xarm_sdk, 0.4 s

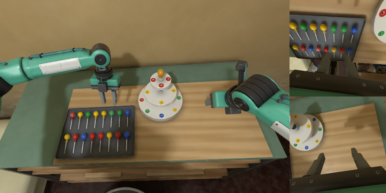R 612 -278 243, 41 15 -90, 33 -94 0, 70. L 544 148 167, -35 -8 -93, 20 -98 0, 38. Base. Camera 246 -153 763, 51 22 -83, 31 -95 -7
right.set_servo_cartesian([611.8, -278.2, 242.7, 179.9, -26.0, 19.6])
right.set_gripper_position(543)
left.set_servo_cartesian([543.7, 148.2, 166.7, 179.7, 20.8, 11.6])
left.set_gripper_position(293)
base.move(0.0, 0.0, 0.0)

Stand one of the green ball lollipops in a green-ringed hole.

right.set_servo_cartesian([611.6, -277.8, 242.6, 179.9, -26.0, 19.6])
left.set_servo_cartesian([501.8, 232.3, 115.7, 179.7, 29.1, 16.4])
left.set_gripper_position(295)
base.move(-0.2, 0.0, 0.0)
